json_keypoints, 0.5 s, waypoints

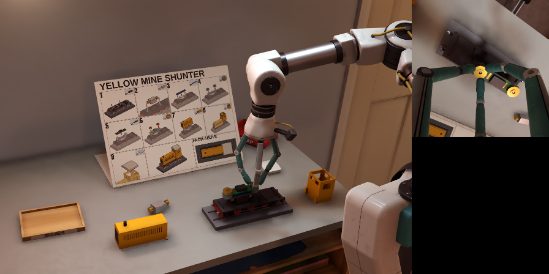R 484 -19 94, 0 0 -100, 10 100 0, 20, tips 0 -17 199, 15 8 199, -14 8 199. Camera -419 768 878, 72 -50 -48, -54 -84 5
{"arm": {"points": [484.5, -18.8, 214.2, 482.5, -38.5, 94.2, 486.3, 1.2, 94.3], "thumb": [0.0, -16.5, 198.9], "index": [14.6, 8.3, 199.1], "middle": [-13.7, 7.9, 198.9]}}

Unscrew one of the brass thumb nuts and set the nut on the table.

{"arm": {"points": [484.7, -18.9, 214.0, 491.4, -25.4, 94.0, 476.8, -11.7, 94.1], "thumb": [0.0, -11.3, 196.9], "index": [4.9, 3.4, 195.8], "middle": [-5.3, 3.2, 195.4]}}
